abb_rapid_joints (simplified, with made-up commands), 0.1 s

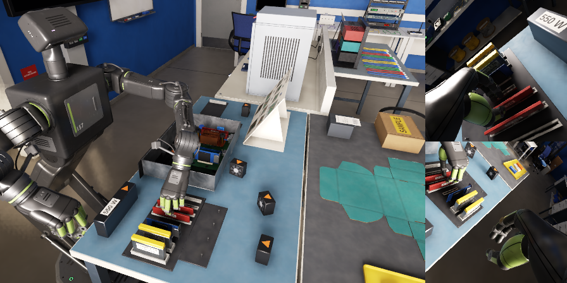R joints 122 104 -100 126 91 -75 8, 351 -402 192, 1 -1 -100, 97 26 1, 18, tips 16 30 124, 24 63 125, 6 63 126, -10 40 66, -22 39 59. L joints 86 3 -94 67 107 -52 -34, 486 -144 59, -1 0 -100, 1 100 0, 14, tips 15 -32 124, 24 -61 125, 6 -61 125, -10 -40 66, -22 -39 59. Torso joints 412. Base. Camera 789 -716 745, -24 80 -56, 95 30 3
T_ROB_R: MoveAbsJ [122.4,103.7,-100.0,125.7,90.7,-74.7,8.3], v10, fine, tool0;
T_ROB_R: g_MoveTo 18.1;
T_ROB_R: Set_thumb [15.6,30.2,124.2];
T_ROB_R: Set_index [23.5,63.4,125.0];
T_ROB_R: Set_middle [6.2,63.2,125.7];
T_ROB_R: Set_ring [-9.7,40.3,65.8];
T_ROB_R: Set_little [-21.7,39.5,59.1];
T_ROB_L: MoveAbsJ [85.6,3.1,-93.8,67.2,107.2,-52.3,-33.6], v10, fine, tool0;
T_ROB_L: g_MoveTo 13.8;
T_ROB_L: Set_thumb [15.2,-32.5,124.2];
T_ROB_L: Set_index [23.6,-61.2,125.4];
T_ROB_L: Set_middle [6.1,-61.3,125.4];
T_ROB_L: Set_ring [-9.7,-40.1,65.8];
T_ROB_L: Set_little [-21.5,-39.3,59.3];
Set_torso [411.7];
Set_base [0.0,0.0,0.0];

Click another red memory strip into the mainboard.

T_ROB_R: MoveAbsJ [121.5,103.9,-99.8,125.9,90.5,-74.0,8.2], v40, fine, tool0;
T_ROB_R: g_MoveTo 18.3;
T_ROB_R: Set_thumb [16.0,29.8,123.7];
T_ROB_R: Set_index [23.4,63.4,125.1];
T_ROB_R: Set_ring [-9.8,40.5,65.8];
T_ROB_R: Set_little [-21.5,39.4,59.1];
T_ROB_L: MoveAbsJ [85.2,3.0,-94.0,67.0,107.1,-52.1,-33.9], v20, fine, tool0;
T_ROB_L: g_MoveTo 14.0;
T_ROB_L: Set_thumb [15.2,-32.6,124.5];
T_ROB_L: Set_index [23.8,-60.5,125.2];
T_ROB_L: Set_middle [6.1,-60.8,125.1];
T_ROB_L: Set_ring [-9.7,-40.2,65.6];
T_ROB_L: Set_little [-21.3,-39.3,58.9];
Set_torso [414.8];
Set_base [0.0,0.1,0.0];
